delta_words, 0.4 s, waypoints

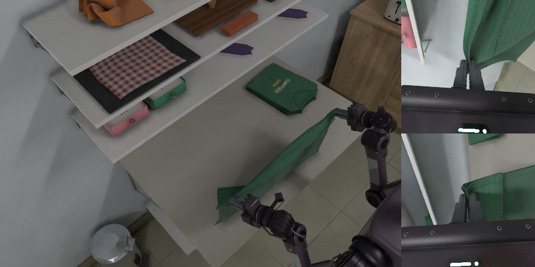R 508 1138 974, -59 45 67, 30 89 -34, 5. L 48 1139 572, -68 44 59, 29 90 -33, 4. Base. Camera 1495, -5 79 62, 100 6 0

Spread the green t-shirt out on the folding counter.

R right 1 up 58 near 1 tipaway 5 tipleft 4 close 5 L right 1 up 56 near 1 tipaway 4 cw 1 tipleft 3 close 4 B500500500
